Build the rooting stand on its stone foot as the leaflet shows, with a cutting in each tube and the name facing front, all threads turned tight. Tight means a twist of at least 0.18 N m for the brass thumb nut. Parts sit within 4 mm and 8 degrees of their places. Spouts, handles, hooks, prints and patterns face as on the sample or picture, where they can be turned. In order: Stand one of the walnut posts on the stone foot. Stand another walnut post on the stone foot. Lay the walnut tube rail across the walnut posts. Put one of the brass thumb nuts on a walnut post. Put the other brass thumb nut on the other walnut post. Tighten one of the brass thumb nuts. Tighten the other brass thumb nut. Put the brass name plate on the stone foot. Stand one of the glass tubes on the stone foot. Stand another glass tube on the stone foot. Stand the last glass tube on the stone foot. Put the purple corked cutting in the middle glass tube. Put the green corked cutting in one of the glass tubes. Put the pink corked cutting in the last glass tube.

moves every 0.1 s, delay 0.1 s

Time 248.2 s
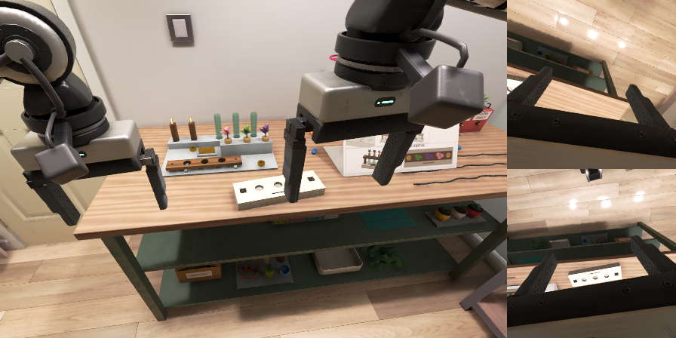C538 R523547300500600500403500475110e594509300 L449564304500600500403500475110e389519265 E486538

hold
B503500495
B510500481
B520499463
R501501502 L501501502 B527499449
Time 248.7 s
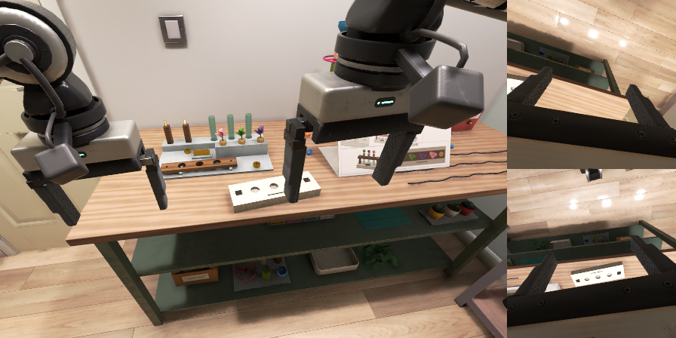C538 R523547300500600500403500475110e593509301 L449564305500600500403500475110e389519263 E486538

B531498441
B532498441
B529499447
B522499459
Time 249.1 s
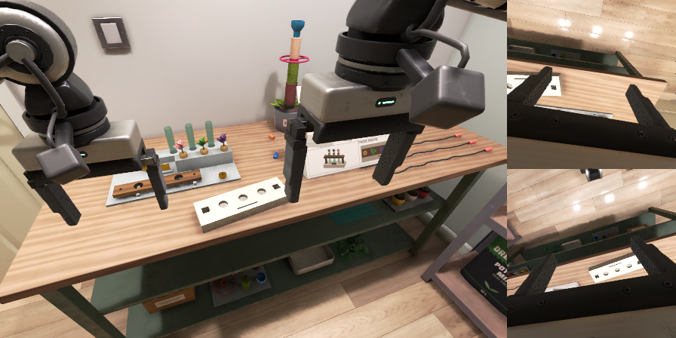C538 R523547300500600500403500475110e592509300 L449564304500600500403500475110e389519261 E486538

B513500475
B506500489
L499499498 B510500487
B524499473
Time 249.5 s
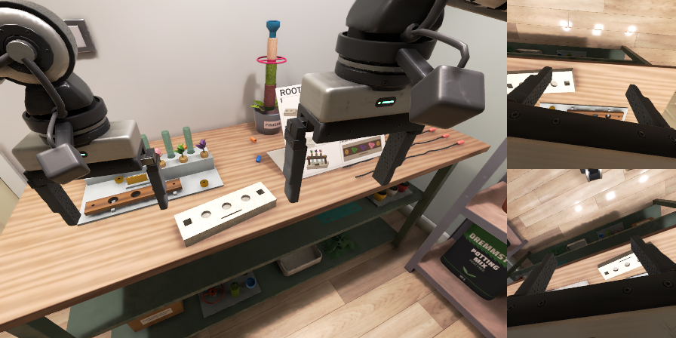C538 R523547300500600500403500475110e594509301 L449564305500600500403500475110e390519265 E486538

L501501503 B539498456
B550498444
B556497438
B557497436
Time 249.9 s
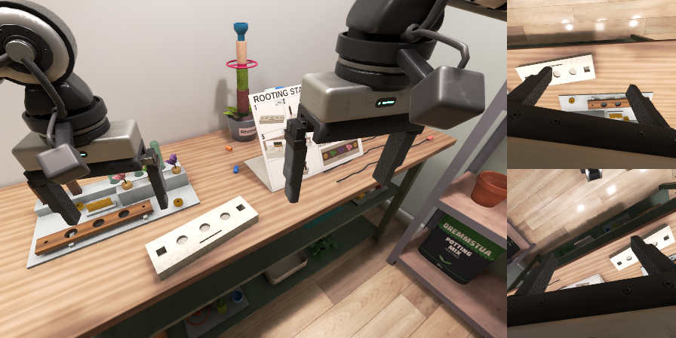C538 R523547300500600500403500475110e594509300 L449564305500600500403500475110e390519265 E486538

R501500500 B554497439
B547498447
B536498459
B522499474
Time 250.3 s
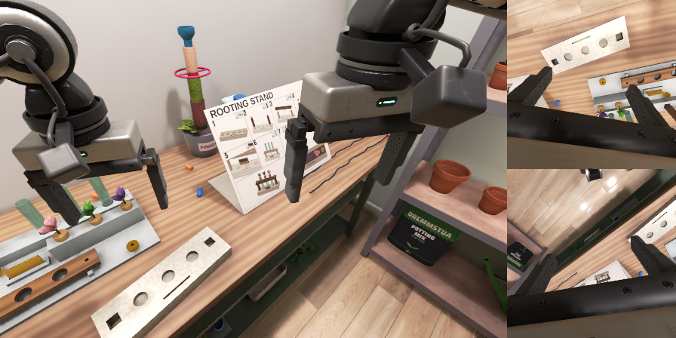C538 R524547300500600500403500475110e594509300 L449564304500600500403500475110e390519265 E486538

hold
R499499498 L499499498
hold
hold
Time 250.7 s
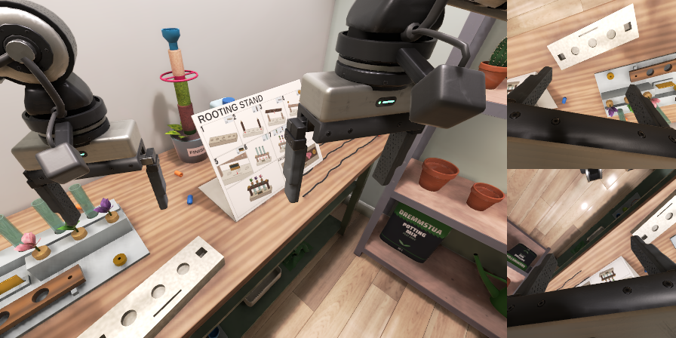C538 R523547300500600500403500475110e594509301 L449564305500600500403500475110e390519266 E486538

hold
hold
hold
E509502
E533507
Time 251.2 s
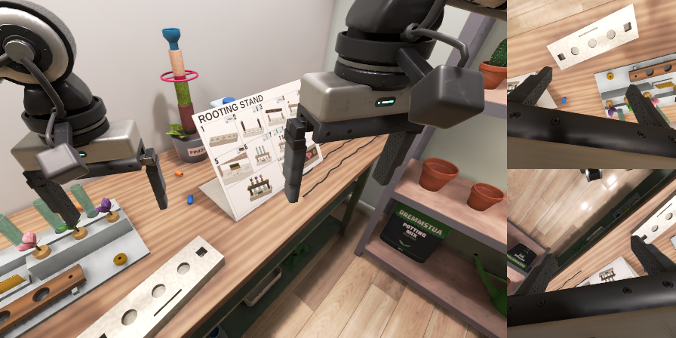C538 R523547300500600500403500475110e594509300 L449564305500600500403500475110e390519265 E486538

E565513
E598520
E622525
E633527
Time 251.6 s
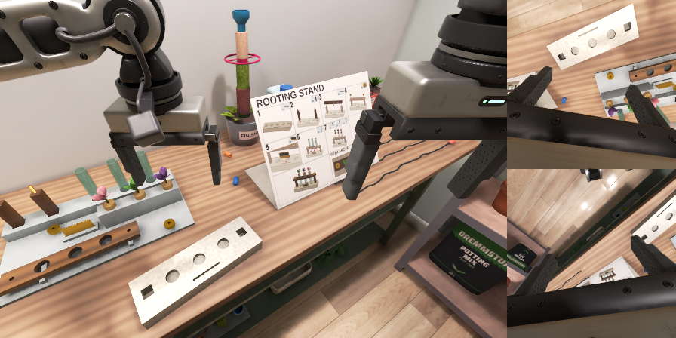C542 R544546290500600500400500505110e611507270 L474562316500600500400500504110e405518296 E503542

E628526
E610522
E579516
hold
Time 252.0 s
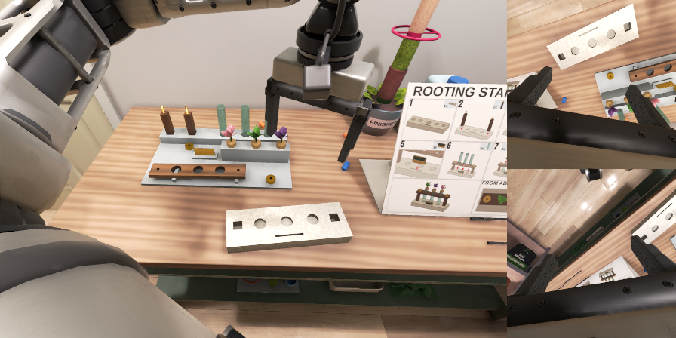C548 R569543259500600500417500555110e616505207 L523560317500600500417500555110e453515335 E534548

hold
hold
hold
hold
hold
